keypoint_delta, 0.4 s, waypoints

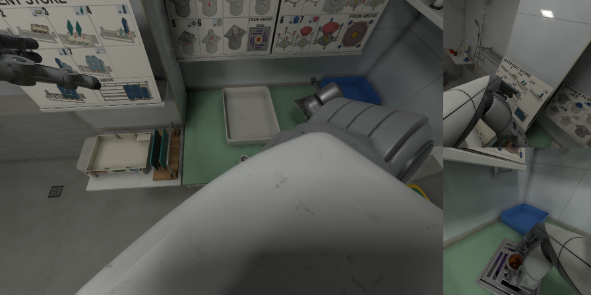R 461 656 609, -20 91 36, 91 4 40, 27, tips 14 20 134, 17 80 135, 7 48 75, -11 44 68. L -223 146 207, 38 59 72, 88 0 -47, 104, tips 9 10 133, 25 -112 135, 7 -113 135, -11 -113 131. Base. Camera 780, 0 88 47, 100 0 0

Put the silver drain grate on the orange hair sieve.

R500498501488500494512501504t498492500i499512501m499500506r500500503 L500500500501500501501500501 B500500500
